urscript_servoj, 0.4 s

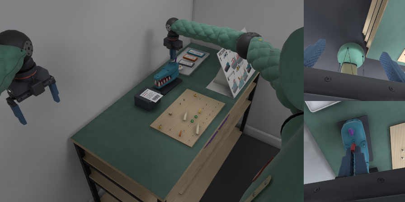R joints 72 55 -75 44 83 -83 -98, 882 -811 184, 0 0 -100, -100 7 0, 5. L joints 101 38 -88 100 100 -97 63, 783 116 499, 0 0 -100, 0 -100 0, 110. Torso joints 768. Base. Camera 153 374 1007, 46 -61 -65, -81 -58 -4
servoj([1.2652, 0.9682, -1.3078, 0.7712, 1.4469, -1.4425, -1.7142]) # right
rq_move(244) # right
servoj([1.7604, 0.6572, -1.5298, 1.7443, 1.7399, -1.6944, 1.1009]) # left
rq_move(0) # left
set_torso([0.768])
set_base([0.000, 0.000, 0.0000])

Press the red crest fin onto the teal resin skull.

servoj([1.2524, 0.9609, -1.3015, 0.7555, 1.4515, -1.4339, -1.7237]) # right
rq_move(255) # right
servoj([1.7610, 0.6577, -1.5295, 1.7462, 1.7401, -1.6945, 1.1023]) # left
set_base([0.000, 0.000, -0.0006])
